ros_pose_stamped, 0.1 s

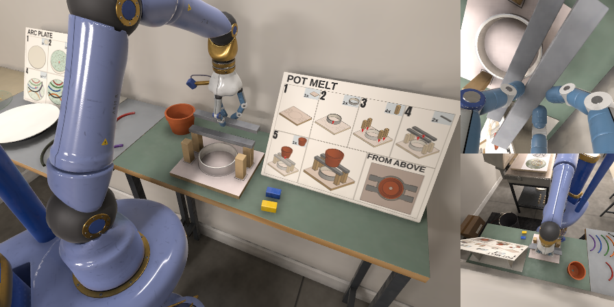R 458 229 144, 1 0 -100, 84 55 1, 24, tips 0 -24 146, 14 11 143, -14 11 144. Base. Camera 131 -397 606, 36 67 -65, 87 -49 -3
pose: {position: {x: 0.4582, y: 0.2293, z: 0.1445}, orientation: {x: 0.476, y: 0.879, z: 0.004, w: 0.006}}
gripper: {position: 0.0244}
thumb: {thumb_x: 0.0000, thumb_y: -0.0245, thumb_z: 0.1462}
index: {index_x: 0.0140, index_y: 0.0115, index_z: 0.1431}
middle: {middle_x: -0.0140, middle_y: 0.0115, middle_z: 0.1437}
base: {forward: 0.0000, left: 0.0000, turn_left: 0.000}

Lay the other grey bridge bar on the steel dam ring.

pose: {position: {x: 0.4167, y: 0.2030, z: 0.1508}, orientation: {x: 0.468, y: 0.884, z: 0.000, w: 0.003}}
gripper: {position: 0.0097}
thumb: {thumb_x: 0.0000, thumb_y: -0.0124, thumb_z: 0.1412}
index: {index_x: 0.0071, index_y: 0.0045, index_z: 0.1389}
middle: {middle_x: -0.0068, middle_y: 0.0035, middle_z: 0.1390}
